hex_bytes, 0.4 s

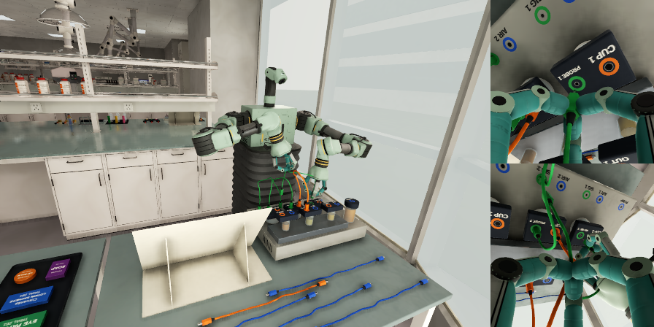R 209 375 1009, 41 91 8, 89 -42 19, 0, tips 0 -7 133, 7 3 133, -5 5 133. L 332 500 1004, -13 99 -4, 95 14 29, 8, tips 0 13 132, 12 -6 131, -9 -5 132. Base. Camera 658, 1 33 94, 100 -4 0

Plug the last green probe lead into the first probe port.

800800800800800800E4D8008008008008008008008008007F680B88F7F47E9803FFF8007FF7F37F87EC809800800800800800800
